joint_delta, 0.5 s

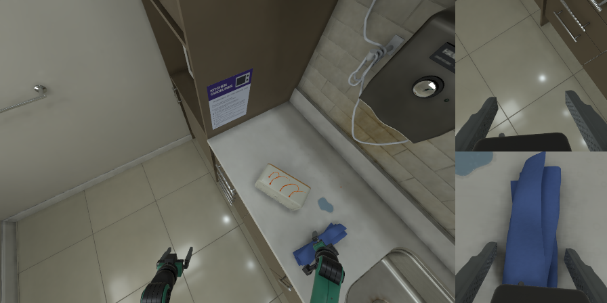R joints 32 -13 89 -17 -52 36, 217 -404 20, 24 -43 -87, -87 -49 0, 80. L joints 0 -27 101 0 -51 -1, 205 200 16, 39 0 -92, 0 -100 0, 80. Torso joints 525. Base. Camera 262 -1 840, 44 -1 -90, -2 -100 0

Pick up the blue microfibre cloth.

R498503485496511506500 L502500501501499498500 B500500500
